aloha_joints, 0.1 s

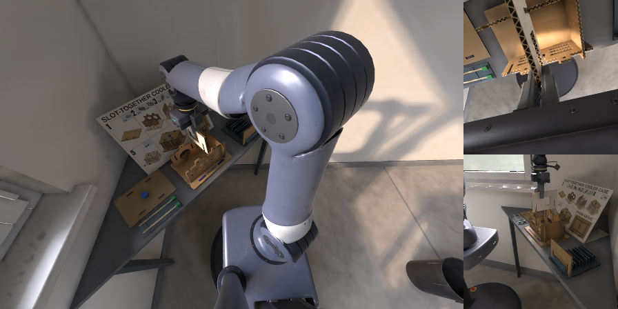R joints -38 22 83 0 75 -5, 397 261 1037, -1 -1 -100, 68 -74 0, 6. Torso joints 474. Base. Camera 10 151 1486, 54 -3 -84, -5 -100 0
[-0.660, 0.390, 1.445, -0.003, 1.315, -0.081, 0.05, 0.474, 0.000, 0.000, 0.000]

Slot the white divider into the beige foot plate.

[-0.662, 0.396, 1.455, -0.005, 1.301, -0.097, 0.00, 0.474, 0.000, 0.000, 0.000]
